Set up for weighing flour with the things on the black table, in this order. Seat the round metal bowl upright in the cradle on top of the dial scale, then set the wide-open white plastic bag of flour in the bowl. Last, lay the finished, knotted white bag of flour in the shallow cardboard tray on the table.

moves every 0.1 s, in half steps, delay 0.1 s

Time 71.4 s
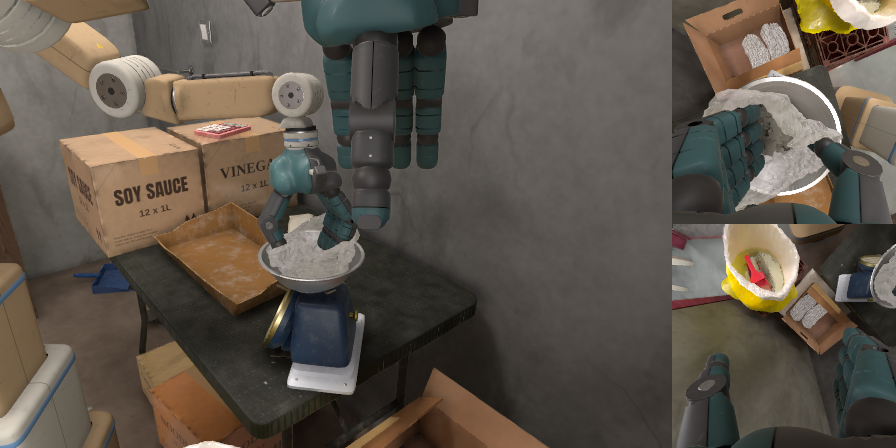C525 R511531353506600492516506598157t500404681i543593684m514593684r486593684l457593684e427493357 L488598443505599485406500467060t500544680i543457683m514457683r486457683l457457683e403532475

hold
hold
hold
hold
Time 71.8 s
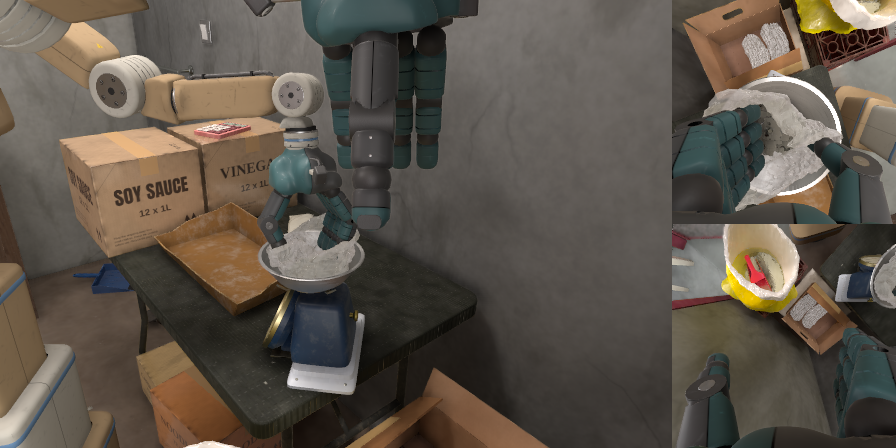C525 R511531353506600492516506598157t500404681i543593684m514593684r486593684l457593684e427493357 L488598443505599485406500467060t500544680i543457683m514457683r486457683l457457683e403532475

hold
L490484500
L487472500
L487464500
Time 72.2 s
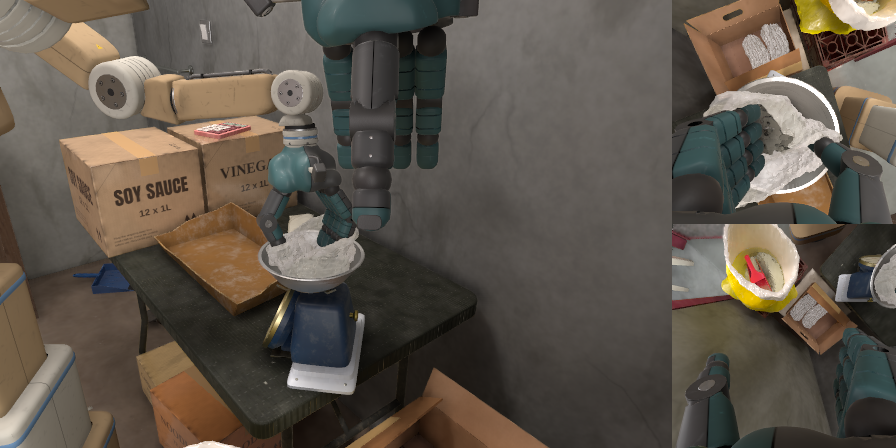C525 R511531353506600492516506598157t500404681i543593684m514593684r486593684l457593684e427493357 L488595443505599485406500467060t500544680i543457683m514457683r486457683l457457683e402533475

L487464500
L487464500
L489466499
L489468499
